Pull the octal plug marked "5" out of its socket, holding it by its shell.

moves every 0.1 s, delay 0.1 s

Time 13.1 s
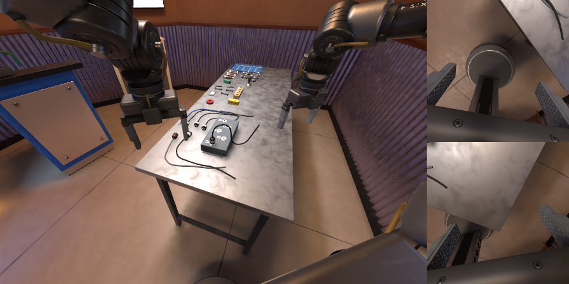C542 R574580364500600500596500528110e608497312 L467567324500600500596500528110e435473267

hold
R501500500
R504500501501500501500
R510500502502501501500
R516501503504502502500
R523502505506502503500e520504486
R529504505507503504500e525506482
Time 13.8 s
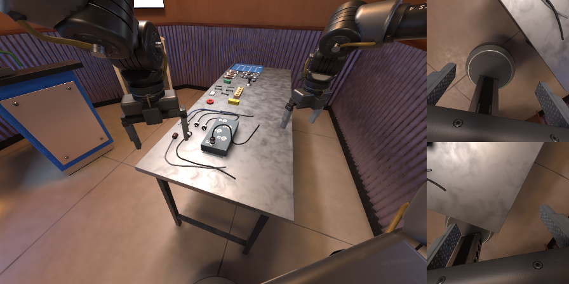C542 R578580365498600503596501527110e612498310 L467567324500600500596500528110e435473267

R533507505508503504500e530511479
R535510505509503505500e535517476
R536515505511504506500e538522474
R535520504511504507500e539528472
R531526503512504509500e539536472
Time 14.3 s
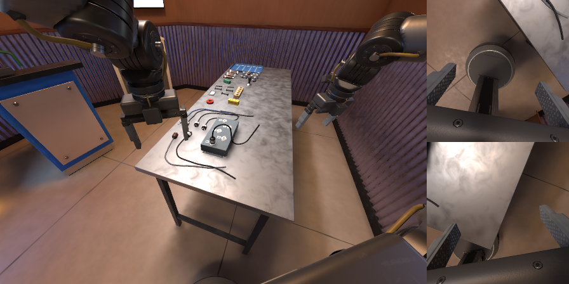C542 R595585368490598518597506522110e628505299 L467567324500600500596500528110e435473267

R524532503512504510500e537544473
R515537504512503510500e534552476
R506542507512503509500e529559481
R498544511512503509500e522563486 L499500500
R488546514512502508500e514568493
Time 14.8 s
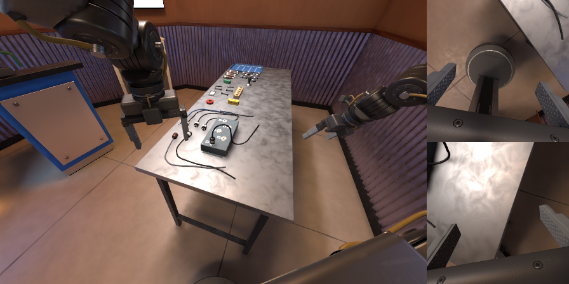C542 R605602370475589539597519518110e646530287 L467567324500600500596500528110e435473267

R477545517512502507500e507571500
R463544519511501507500e498572506
R452541522511500506500e489570513
R444536525511499504500e480565521
R442532524509498501500e474557525
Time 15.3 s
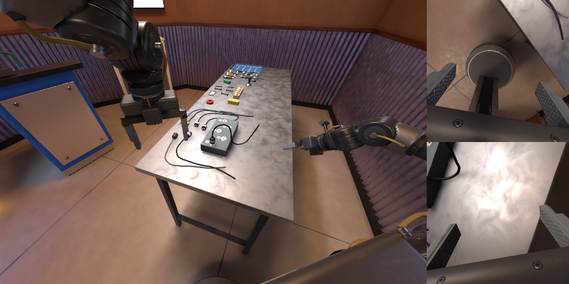C542 R591626379465575557594528521110e647566288 L467567324500600500596500528110e434473267

R436526523508497499500e467552530
R430519522508496497500e461547533
R426512519508495497500e457540534
R426505516508495496500e456531533
R427499513508494495500e455524532
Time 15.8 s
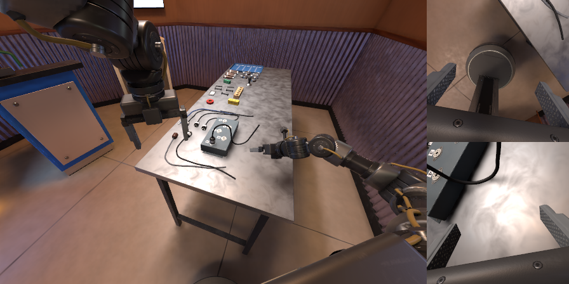C542 R556638391462566565592523531110e630593303 L467567324500600500596500528110e435473266

R430494509507494495500e455517531
R435490506507494495500e458512528
R441488503507494495500e461507525
R448487501506495495500e464504521
R456487500506495496500e469501517
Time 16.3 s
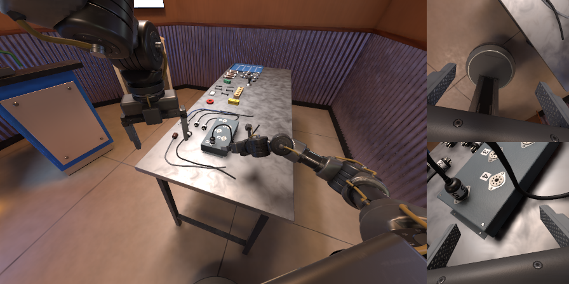C542 R521635395460561569590510543110e607601319 L467567324500600500596500528110e435473266

R464488499505496497500e475500514
R473491498504497497500e481500510
R482493499503498498500e487499507
R491496500
hold
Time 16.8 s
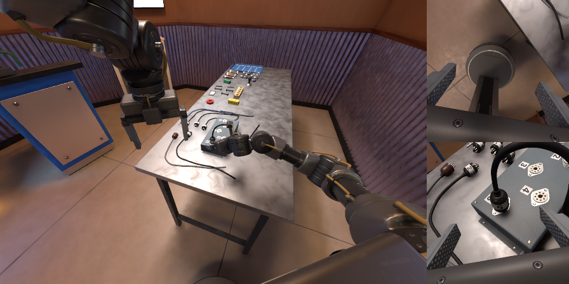C542 R504630395459557571587500549110e595601325 L467567324500600500596500528110e435473267

hold
R500502503500500500492
R498504507500500500470
R495508513
R494511519500500500460
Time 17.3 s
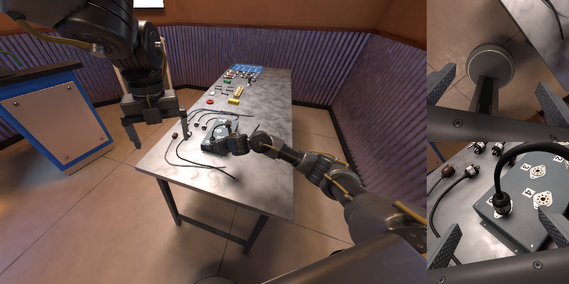C542 R502630396459557571587500550099e593601326 L467566324500600500596500528110e435473267

R493513522
R492514522500500500482
R492512519
R493509514
R495506508
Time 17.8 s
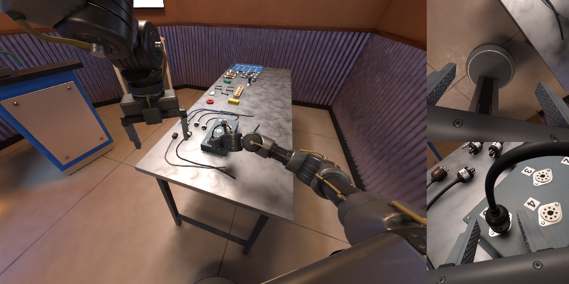C542 R499637407459558571587500550052e586603328 L467566324500600500596500528110e435473266

R498504504
hold
R500500501500500500497
R500500500500500500497
hold
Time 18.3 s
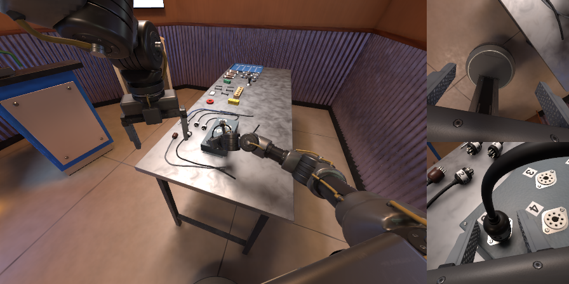C542 R497639410459557571587500550052e583603329 L467566324500600500596500528110e435473267

R500500500500500500460
R500500500500500500460
R500500500500500500465
hold
R500500500
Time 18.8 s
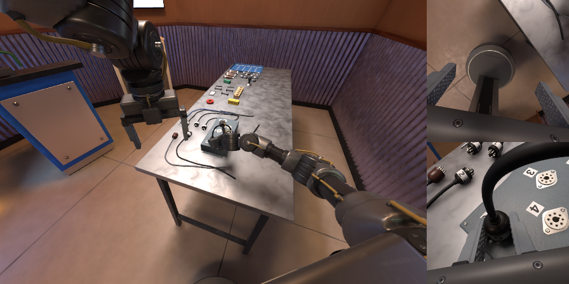C542 R497639410459557571587500550031e583603329 L467566324500600500596500528110e435473267

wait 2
R500499500
R500497500
R500495500
R500491500
R500487500
R500482500
R500475500
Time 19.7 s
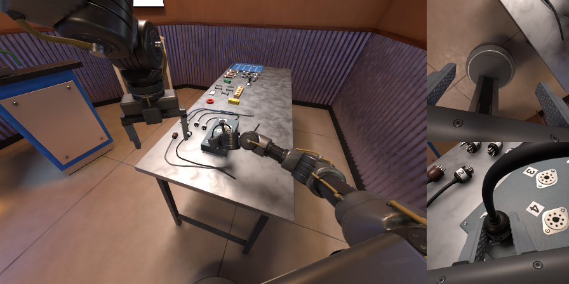C542 R497639409460559570587500550031e583602328 L467567324500600499596500528110e435473266

R500468500e503488506
R500464499e504486507
R500479497
R500484501
R500490502
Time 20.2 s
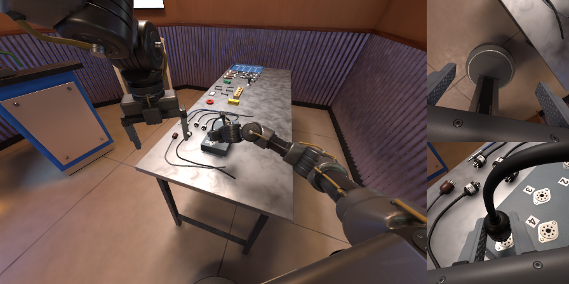C542 R497626410459557571587500550031e584598332 L467566324500600500596500528110e435473267

hold
R500497499
hold
hold
hold
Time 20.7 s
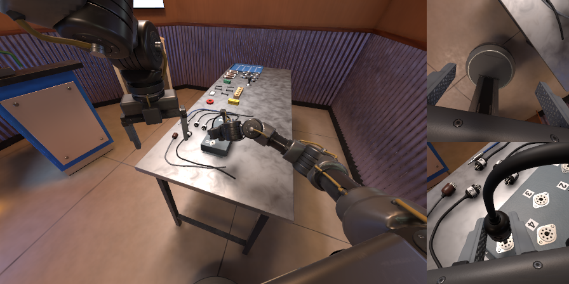C542 R497624410459557571587500550031e584597332 L467566324500600500596500528110e435473267

hold
hold
R502499498498500499500
R505500496496501498500
R510502493493501496500
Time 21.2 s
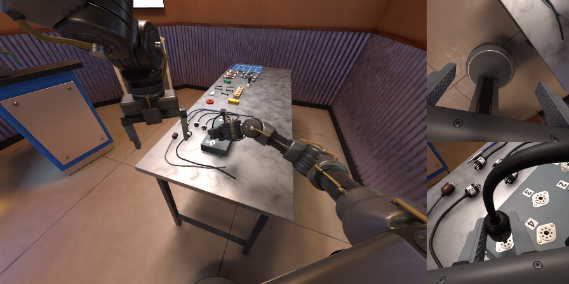C542 R498624409460559570587501550031e583596332 L467566324500600500596500528110e435473267

R514504490489502495500
R518505487485502494500
R521505485483503493500
R522505484482503492500e491475513
R522505483482503491500e493469514
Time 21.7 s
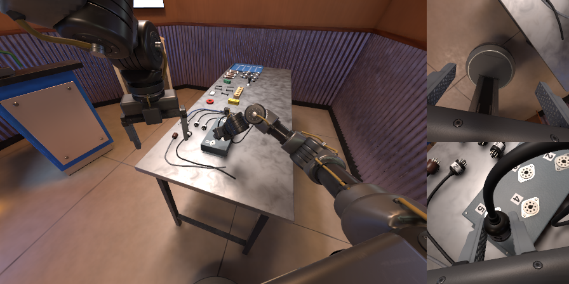C542 R507626403468577556589503546031e581592335 L467566324500600500596500528110e435473267

R523505483482503491500e495464514
R523506483481503492500e500458513
R524506483481503492500e501452512
R524506483482503492500e498454510
R524506483482503492500e495460507
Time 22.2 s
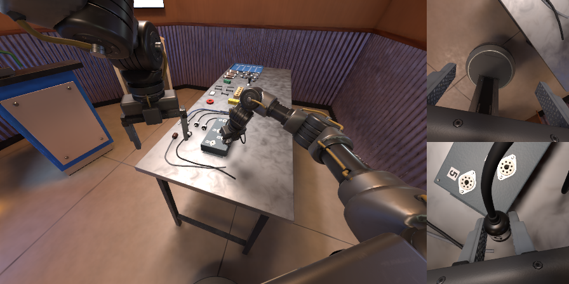C542 R518630394483594529591504540031e580573342 L467567324500600500596500528110e435473267

R524507482482503492500e491464506
R524507482482503492500e487469505
R523507483482503492500e482475503
R522507483483503492500e479479504
R523507483483503492500e476484503
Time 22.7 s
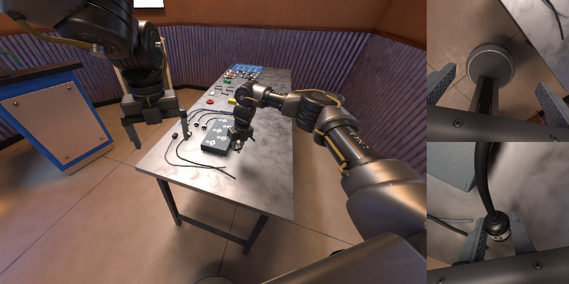C542 R531634385497600498594503534031e575555345 L467566324500600500596500528110e435473267

R522507483483503493500e473490502
R520509484484503493500e469495503
R517514487487502494500e470504502
R512519490490502495500e471512500
R508525493494501497500e479516500
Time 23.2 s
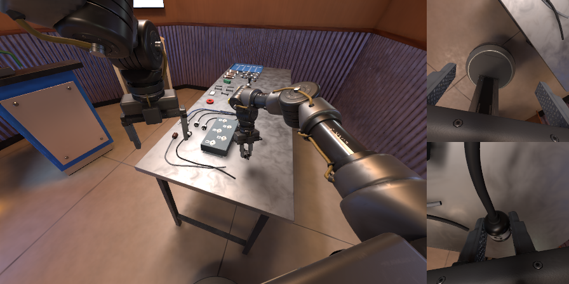C542 R541639378508595471596501529031e561551346 L467566324500600500596500528110e435473266

R504527497e487515500
R501525499499500500500e492512499 Le500500500
R500520500
R500512500
R499505500
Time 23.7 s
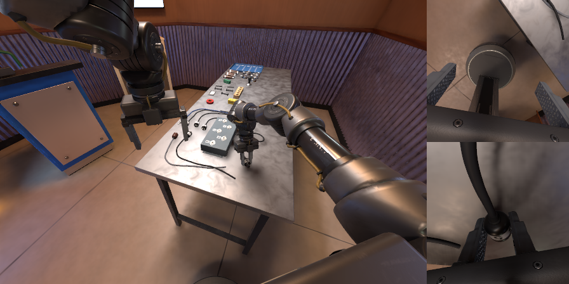C542 R543652376510594467596500528031e553559345 L467567324500600500596500528110e435473267

hold
hold
hold
R500500500500500500530
hold
hold
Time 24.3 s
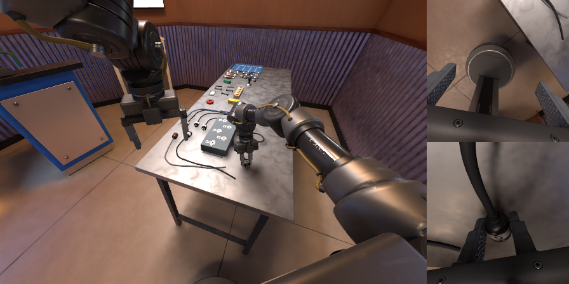C542 R542653376509594467596500528039e553560345 L467567324500600500596500528110e435473267

hold
hold
hold
R500498501
R500495501
R499488503
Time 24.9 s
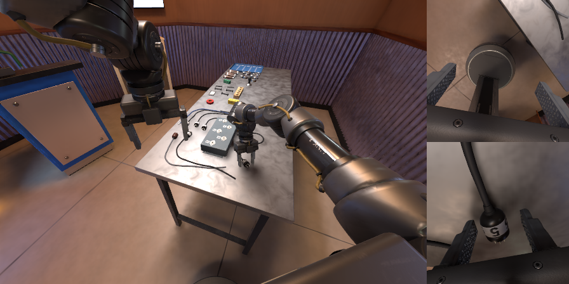C542 R542653377509594467596500528061e553560345 L467567324500600500596500528110e435473267

R499481504
R498473506
R498467506e495474500
R497461507e495466500
R499457505e497464498
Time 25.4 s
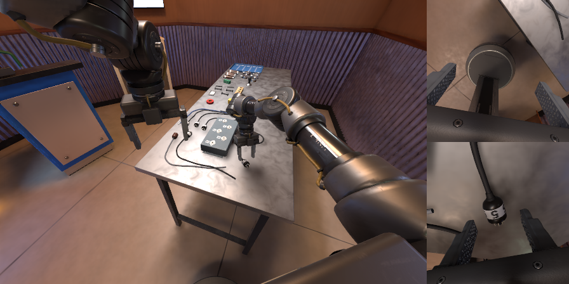C542 R542642379509594467596500528061e551552345 L467567324500600500596500528110e435473266

R499458502e498468497
R500461500
R500469500
R500479500
R500489500
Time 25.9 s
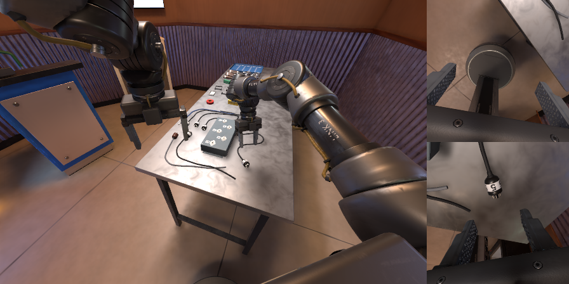C542 R541622381509594467596500528061e550537344 L467567324500600500596500528110e435473267

hold
hold
hold
hold
hold
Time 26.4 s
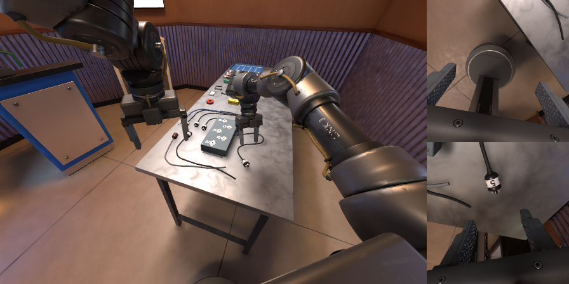C542 R541619381509594467596500528061e549535343 L467567324500600500596500528110e435473267

hold
hold
hold
hold
hold
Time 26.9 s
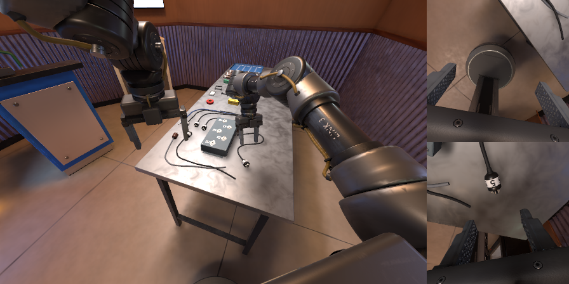C542 R541619381510594467596500528061e549535343 L467567324500600500596500528110e435473267

done
